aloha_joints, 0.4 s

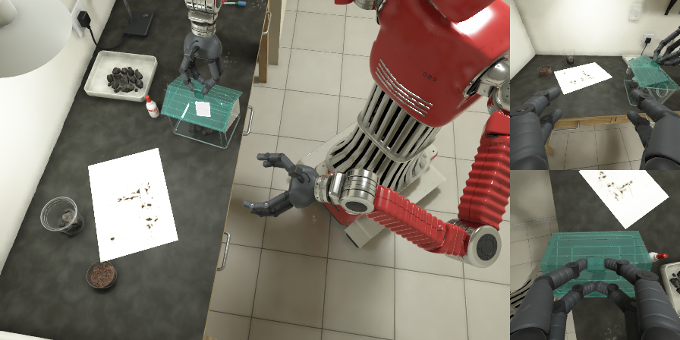R joints 90 54 -51 96 -96 97 -86, 616 -301 938, 32 23 -92, 57 -82 -1, 21, tips 19 -17 146, 18 20 146, -18 6 142, -18 -6 143. L joints 74 34 -46 103 -112 54 -85, 672 32 958, 56 -72 -41, -78 -62 4, 103, tips 18 60 146, 18 -59 147, -18 -60 147, -18 60 147. Torso joints 259. Camera 887 331 1808, -24 -35 -90, -81 59 -1
[1.288, 0.595, -0.805, 1.804, -1.952, 0.948, -1.479, 0.82, 0.018, 0.060, 0.146, 0.018, -0.059, 0.147, -0.018, -0.060, 0.147, -0.018, 0.060, 0.147, 1.572, 0.935, -0.899, 1.683, -1.669, 1.686, -1.502, 0.17, 0.019, -0.017, 0.146, 0.018, 0.020, 0.146, -0.018, 0.006, 0.142, -0.018, -0.006, 0.143, 0.259]

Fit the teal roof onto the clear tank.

[1.289, 0.595, -0.805, 1.805, -1.952, 0.948, -1.478, 0.82, 0.018, 0.060, 0.146, 0.018, -0.060, 0.147, -0.018, -0.060, 0.147, -0.018, 0.060, 0.147, 1.574, 0.934, -0.899, 1.683, -1.668, 1.690, -1.500, 0.19, 0.019, -0.018, 0.146, 0.018, 0.022, 0.146, -0.018, 0.008, 0.142, -0.018, -0.008, 0.143, 0.259]
